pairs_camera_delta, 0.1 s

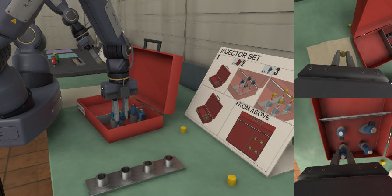R -87 60 793, 2 94 33, 86 -18 48, 21. L -230 -180 1129, 51 80 31, 7 33 -94, 18. Base. Camera 382, -1 -94 -33

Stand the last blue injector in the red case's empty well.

R: position x=+0 y=+5 z=+2 grip=-8 | L: grip=-9 | base forward=+0 left=+0 turn_left=+0.0
